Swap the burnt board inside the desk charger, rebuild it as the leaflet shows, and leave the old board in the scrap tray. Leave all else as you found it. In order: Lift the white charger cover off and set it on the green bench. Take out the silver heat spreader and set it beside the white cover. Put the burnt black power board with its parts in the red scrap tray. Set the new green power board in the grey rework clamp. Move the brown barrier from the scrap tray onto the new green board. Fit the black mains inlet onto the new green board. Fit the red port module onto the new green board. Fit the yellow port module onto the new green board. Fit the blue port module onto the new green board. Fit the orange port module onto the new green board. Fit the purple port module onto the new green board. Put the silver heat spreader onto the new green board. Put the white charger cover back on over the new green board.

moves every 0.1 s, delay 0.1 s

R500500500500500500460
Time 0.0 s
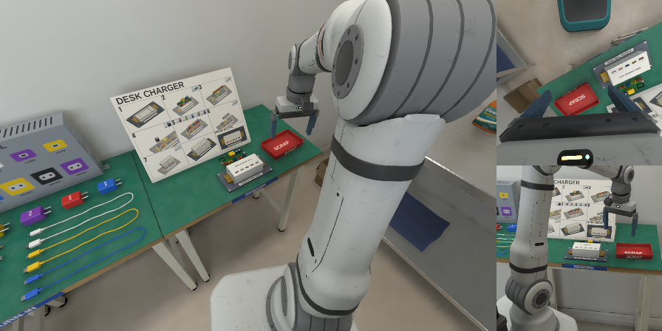C548 R532610380500600499401500484110e529519293

R493503498500493500460
R483508496500483500460
R475511495500473500500
R473513494500465500500
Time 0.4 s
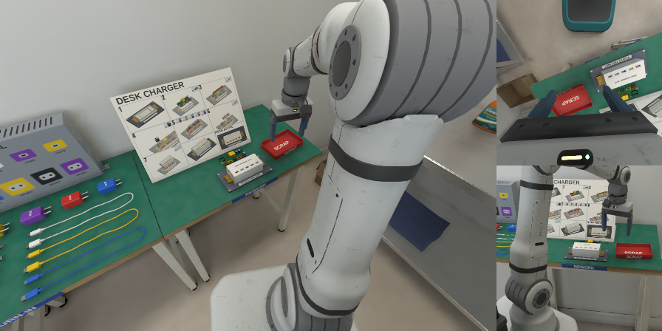C548 R527613379500600499405500468087e528519292

R473513494500460500500
R475512495500459500500
R476511495500460501500
R477511495500460501500
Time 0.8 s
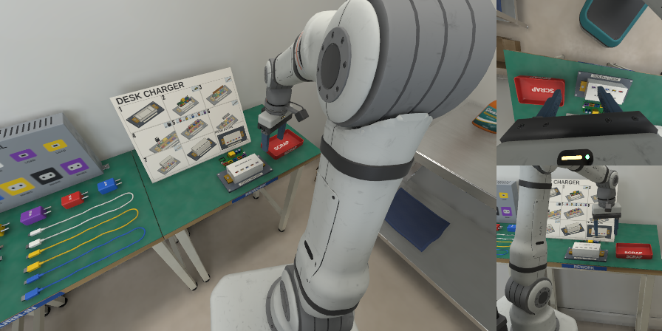C548 R516618377500600499438500422069e526519293

R477511495501459500500
R477511496501459500500
R477512495500459500500
R476513494500459500500
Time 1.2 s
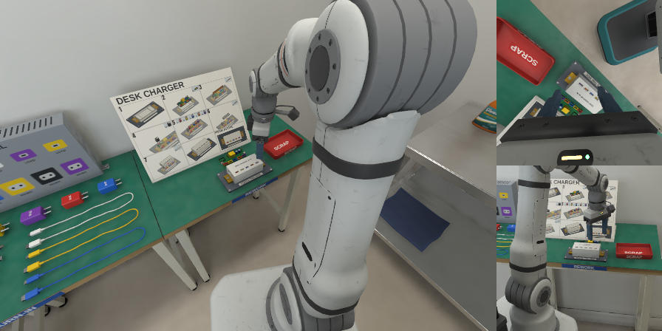C548 R506623375500600500492500400069e523519294

R475514494500461500500
R475516495500464501500
R480517496500473501500
R489514498500484500500
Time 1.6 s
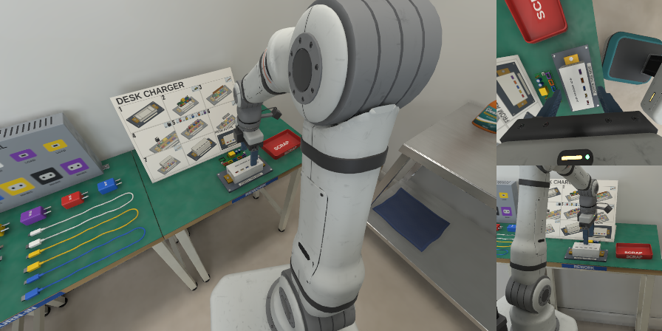C548 R496629373499600500545500411069e520520296

R496509499500492500500
R499505500
hold
hold
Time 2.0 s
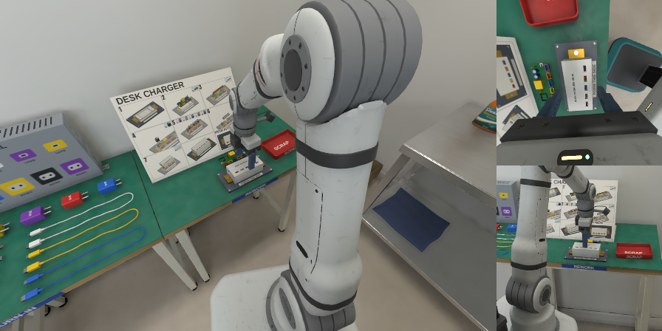C548 R494633372500600500555500416069e518521298

R500500500
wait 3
R500504500
R499510501
R499519501
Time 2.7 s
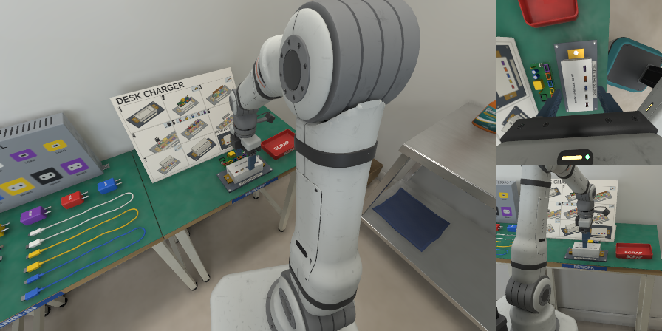C548 R494634372499600500554500416069e518521299

R500524500501501500500
R500519500
R500510500500500500500
R500504500
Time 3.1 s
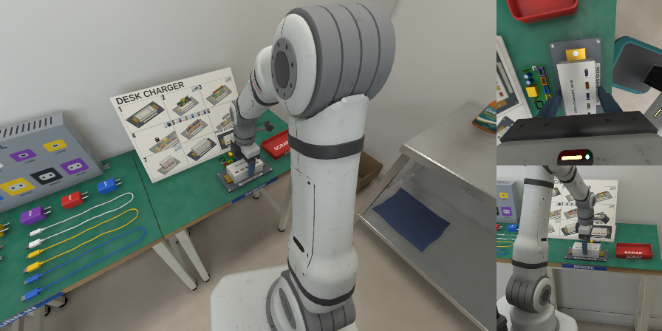C548 R494642372500600500553501415069e516523303

hold
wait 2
R500499500500500500460
R500499500500500500460
R500500500500500500460
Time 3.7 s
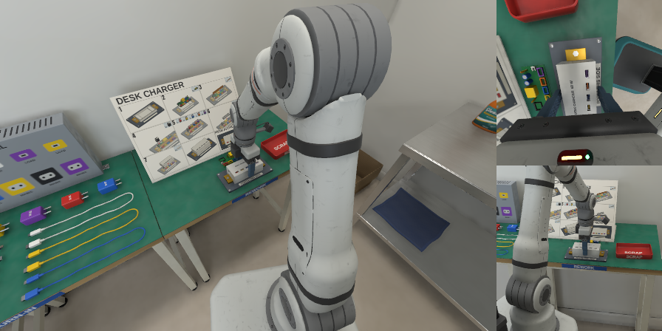C548 R494643372500600500554500416069e516523304

R500500500500500500460
R500500500500500500490
R500500500500500500490
R500499500500500500490
R500496500
R500492500
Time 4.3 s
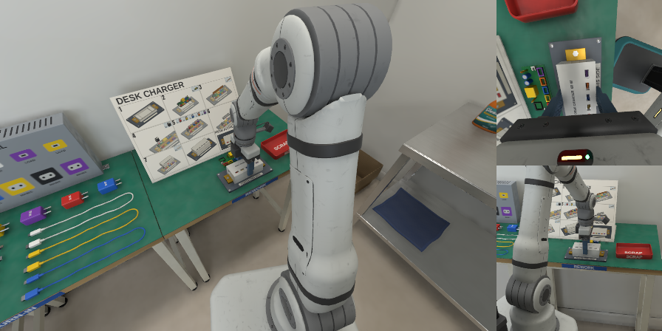C548 R494643372500600500554500416057e516523304

R500487500
R500481499
R500477500
R496474497
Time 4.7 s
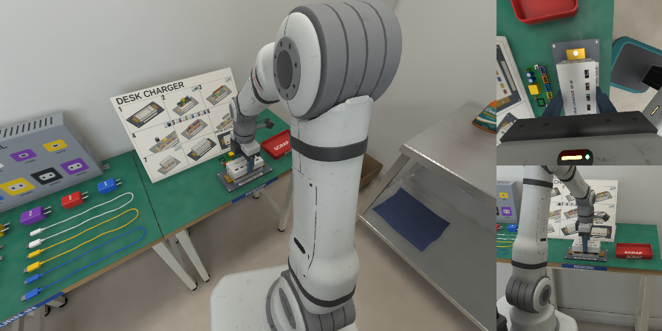C548 R494638372500600500554500416057e517522301

R490476492
R478483486
R465492478
R457498472
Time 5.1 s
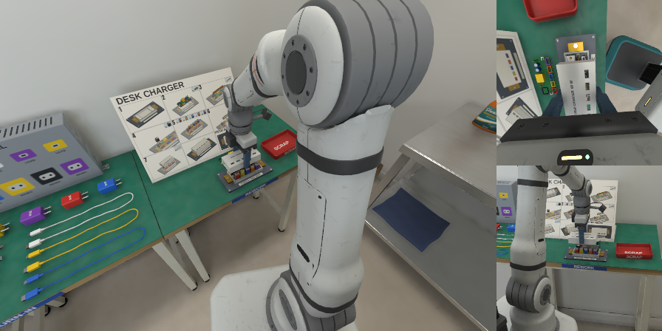C548 R489629369500600500554500416057e518520295

R455500471
R456503471
R456508472
R463519476
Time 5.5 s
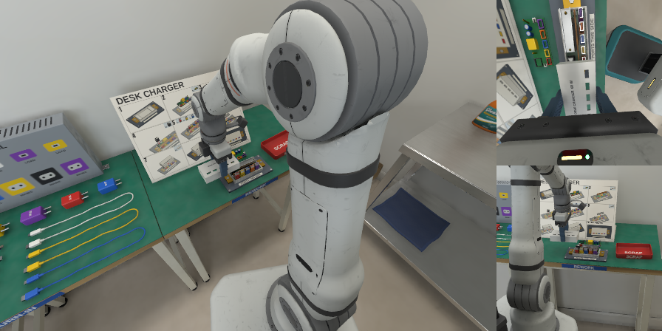C548 R471628358500600500554500416057e513519291

R473533483
R484539491
R493536496
R498526499
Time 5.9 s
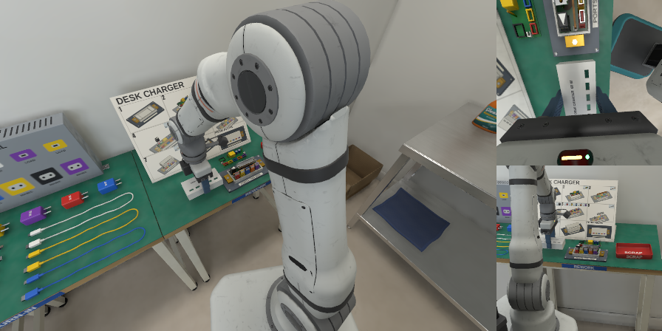C548 R459640350500600500554500416057e506522294

R500516500
R500508500
R500503500
hold
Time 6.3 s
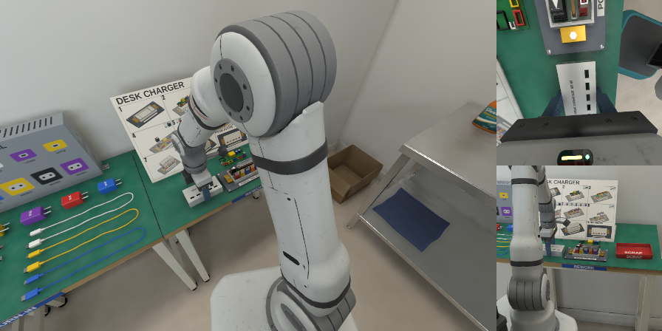C548 R458648350500600500554500416057e502524298

hold
R500503500500500500512
hold
hold
hold
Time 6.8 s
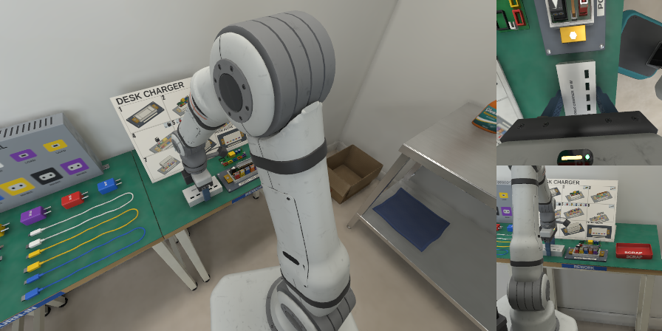C548 R458648350500600500554500416063e502524299

hold
hold
R500495500
R501489500
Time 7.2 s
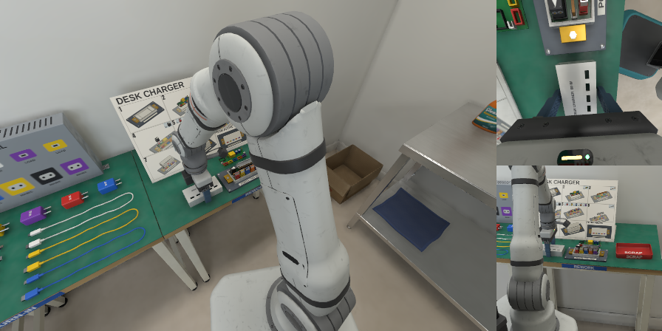C548 R458649350500600500554500416069e502524299

R501484500
R500483500
R500487500
hold
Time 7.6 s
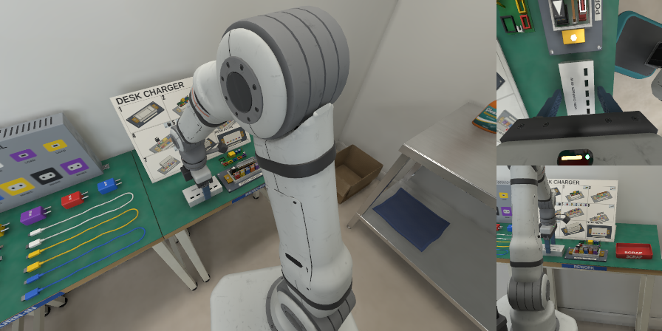C548 R459643350500600500554500416069e504523296

hold
hold
R504489504500500500460
R511479509500500500460
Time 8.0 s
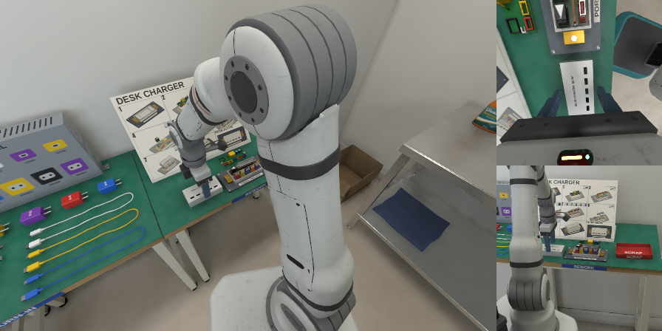C548 R459642350500600500554500416069e505522295

R524479519500500500460
R535487528500500500460
R541493534500500500460
R542495534501500500468
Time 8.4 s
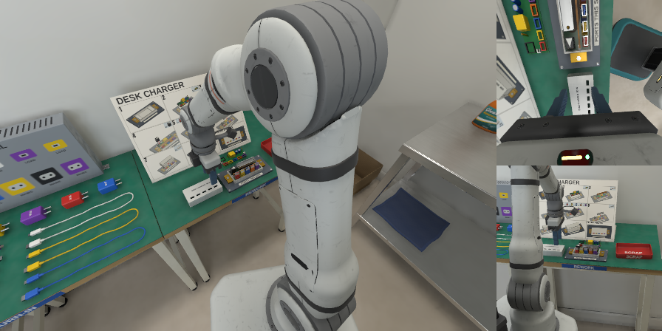C548 R468635357500600500554500416041e510521294

R542496534
R541498534500500499500
R537501531
R530504525
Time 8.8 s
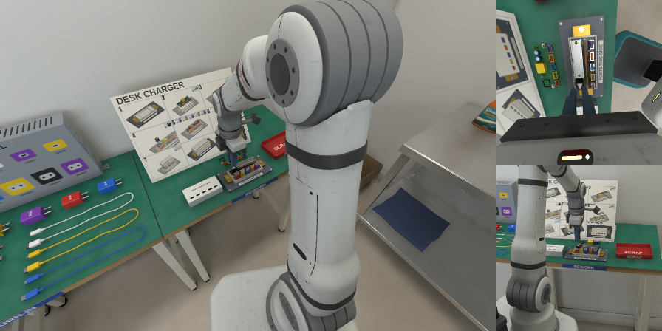C548 R485633372499600500554500416009e515522300

R519507515
R509508507
R502507502
hold
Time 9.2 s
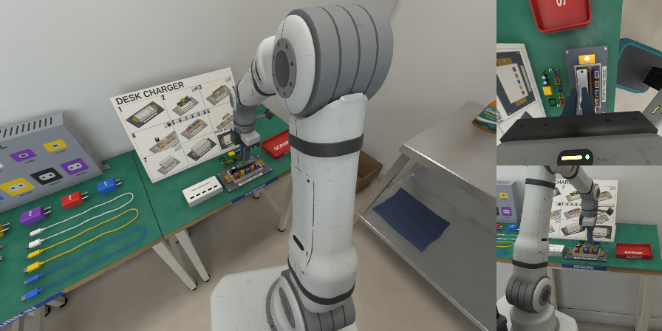C548 R494635379500600500554500416009e517523305

hold
hold
R500504500501500500500
R500509500
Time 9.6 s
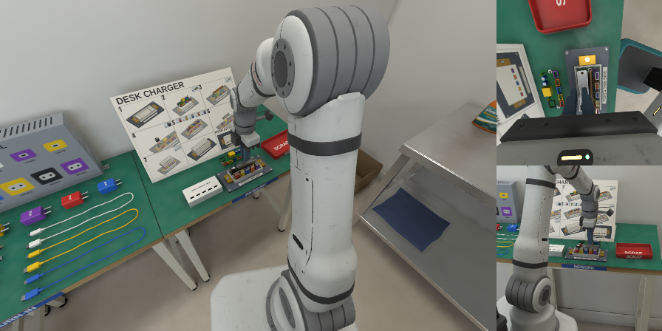C548 R494636379500600500554500416009e517524305

R500510500
R500507500
hold
R501501500
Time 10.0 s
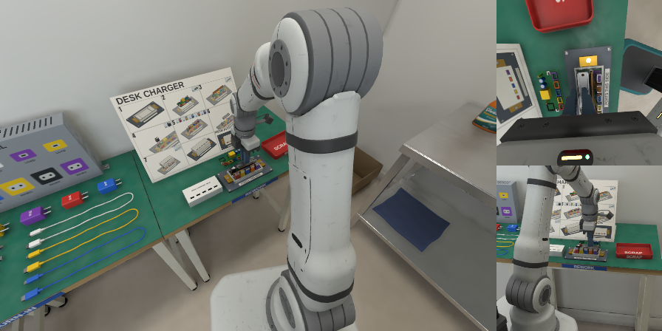C548 R494640379500600501554501416009e516524307

hold
R500500500
R500500500500500500491
hold
R500500500
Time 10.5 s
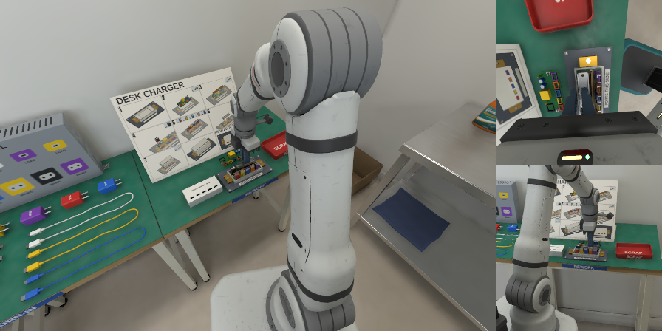C548 R494640379500600501554501416009e516524307

hold
R500498500
R500492499
R498485499
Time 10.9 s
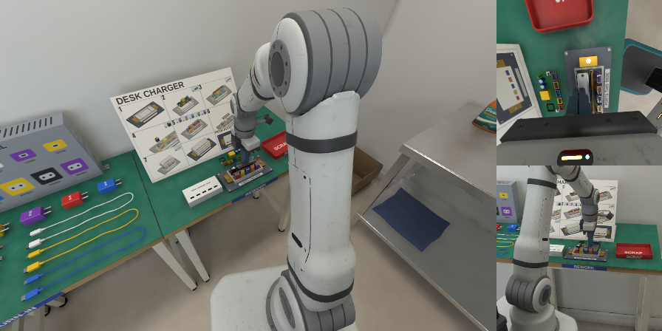C548 R494640379500600501554501416001e516524307

R489482498
R477484496
R462491494501500499500
R453498492
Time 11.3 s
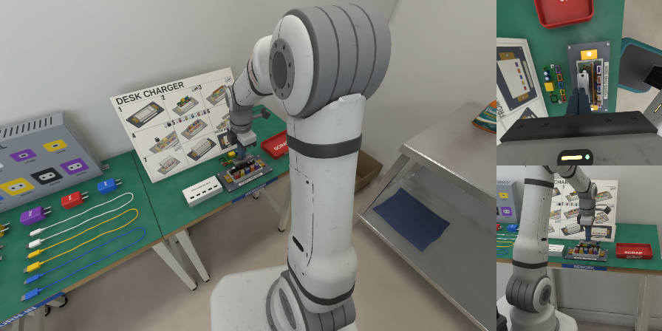C548 R489633378500600501554501416001e515523304

R449503491501500499500
R450506491
R456515493501500499500
R466526495
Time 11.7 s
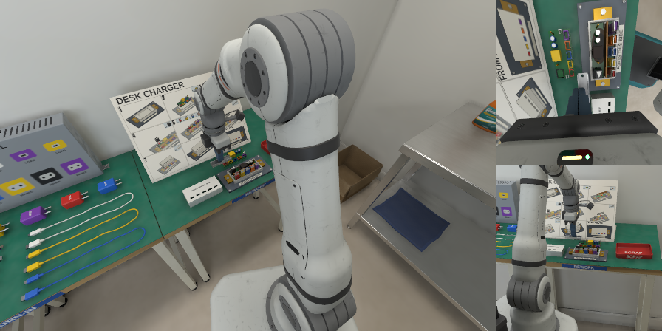C548 R469634375502600502554501416001e507525304

R481530498
R494527500
R500519500
R501512500
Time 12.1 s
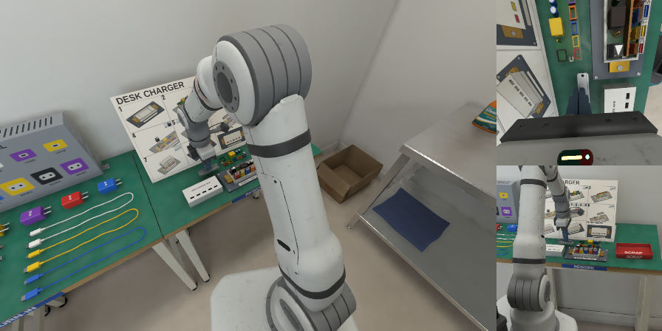C548 R460645374503600503554501416001e500529310

R500505500
R500502500
R500501500
hold
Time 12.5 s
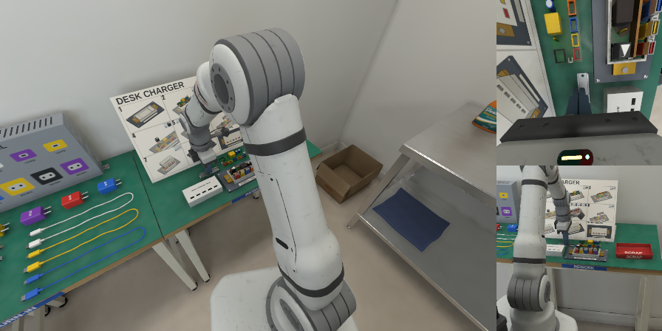C548 R460648374502600503554501416001e499530311

hold
R500501500500500500510
R500501500500500500509
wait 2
R501496500
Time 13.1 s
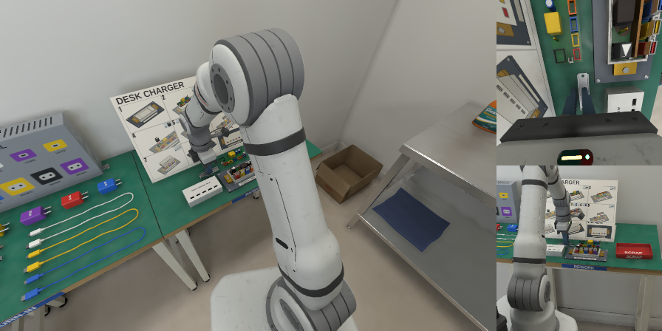C548 R460649374503600503554501416009e499530311

R500490500
R500488499
hold
R500498500
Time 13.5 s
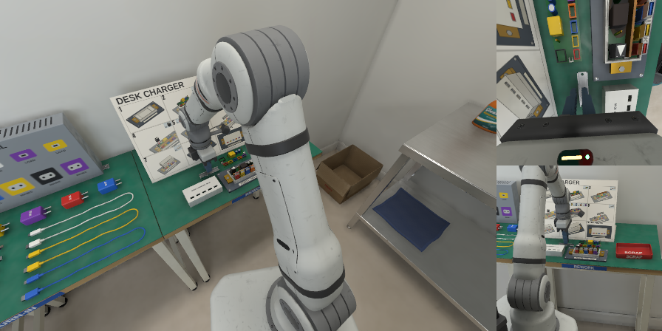C548 R460645373502600503554501416009e500529310

hold
hold
R502488500500508500540
R506477500500518501540
R516473500500529501540
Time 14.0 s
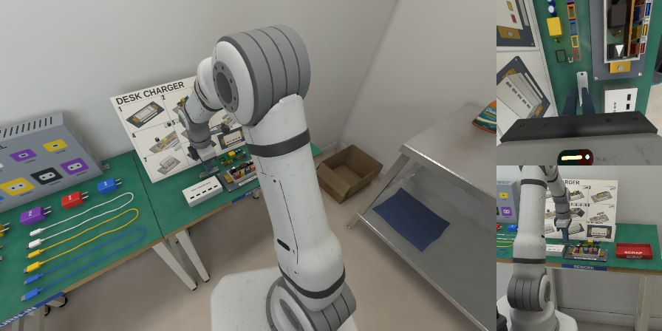C548 R460644373503600503550501414009e501529309

R525477502500536501540
R530486503500539501540
R531492503500540502540
R531497503500540502534
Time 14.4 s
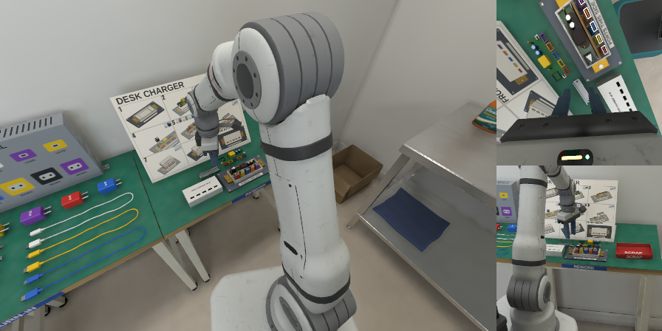C548 R469634374502600502504502400039e507525305

R531497504500540501500
R532498503500540501500
R533498503500539501500
R534500504500535501500
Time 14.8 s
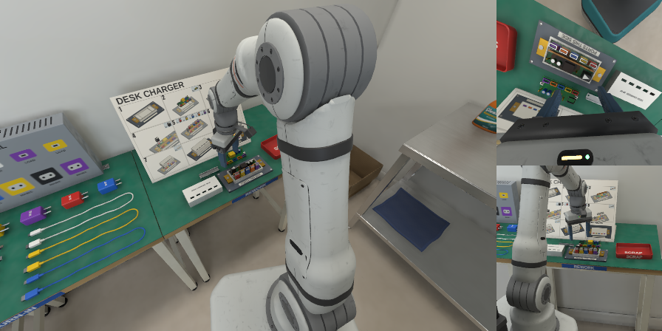C548 R482633376501600501448501415073e513523303

R532503504500530501500
R521507503500519501500
R510509501500509500500
R502507500500503499500
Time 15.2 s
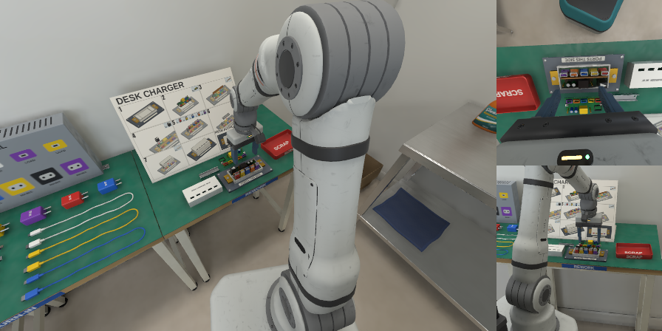C548 R495634377499600501417500444073e517522302

R501503500
R500500500500500500500
hold
hold
hold
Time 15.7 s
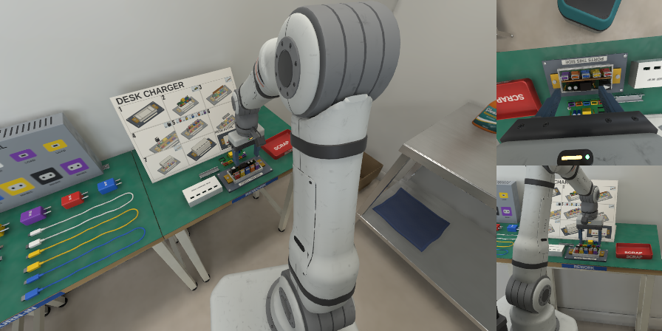C548 R495636377500600501416500446073e517523303

R500504500
R500509499
R500513499
R500513500
R500511500
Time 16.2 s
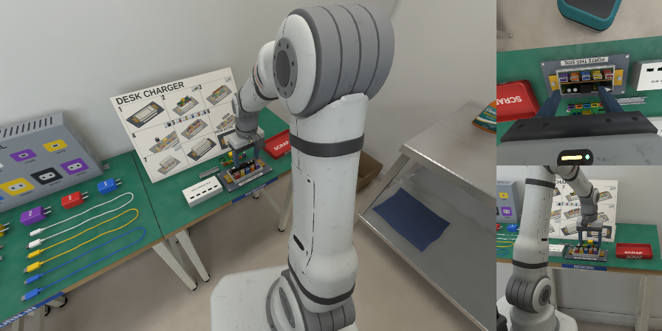C548 R495639377500600501416500446073e517523305

R500507500
R500503500
hold
hold
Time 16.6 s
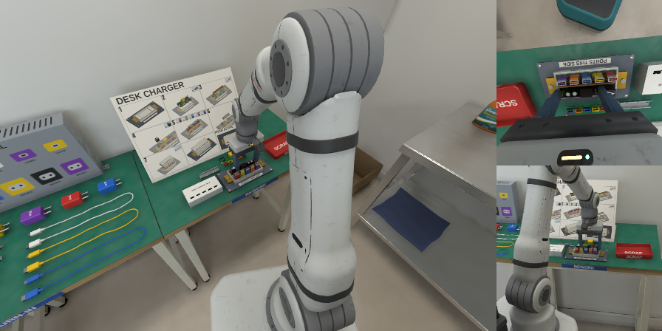C548 R495643377500600501416500446073e516524307

R500500500
R500500500500500500460
R500500500500500500460
R500500500500500500460
R500500500500500500460
R500499500500500500490
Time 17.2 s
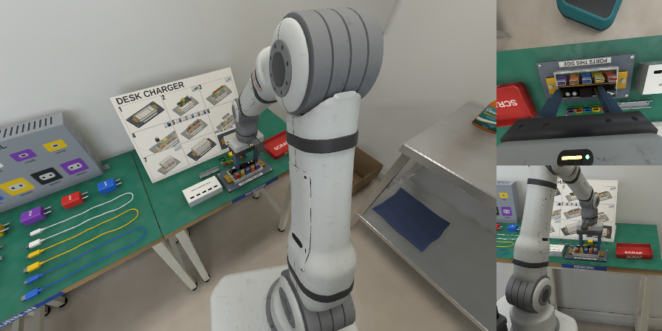C548 R495643377500600501416500446068e516524307

R500493500500500500490
R502486501500500500490
R510481508
R520481519500499500500
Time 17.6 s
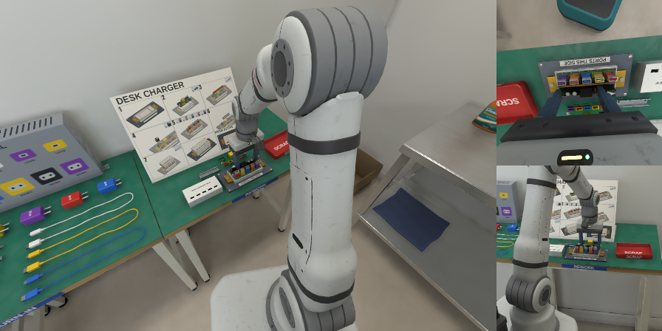C548 R496640377500600501416500446068e517524306

R530488530
R538495536500498500500
R541499539500498500500
R542499540500498499500
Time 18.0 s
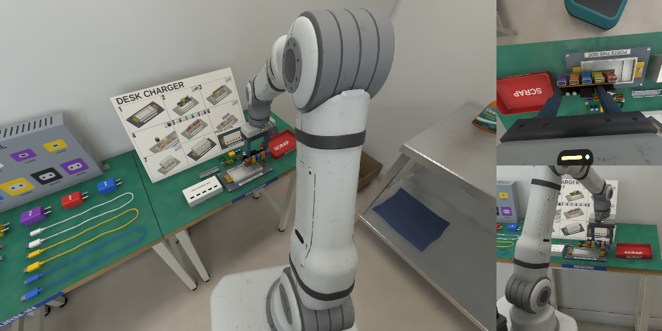C548 R507635388499600501417500445068e521525310

R541499540501498499500
R540500539501498499500
R536501534501498500500
R530503528
